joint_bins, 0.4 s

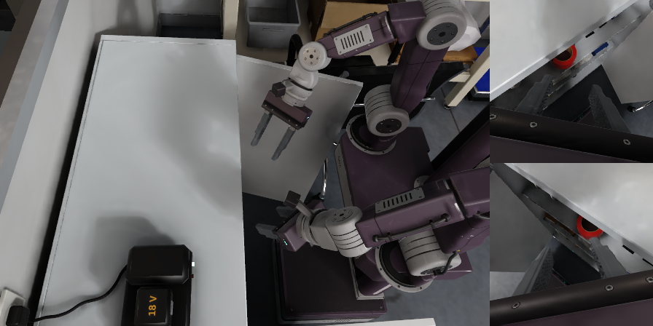R joints 6 -4 132 44 41 93, 384 -100 344, 36 43 -83, 77 -64 0, 56. L joints 6 -4 132 44 41 93, 384 102 344, 36 -42 -83, -77 -64 -1, 56. Torso joints 623. Camera 529 431 1147, -9 -51 -85, -100 4 8

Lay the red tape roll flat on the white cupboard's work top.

128 127 128 128 128 129 130 128 128 128 128 128 128 130 100
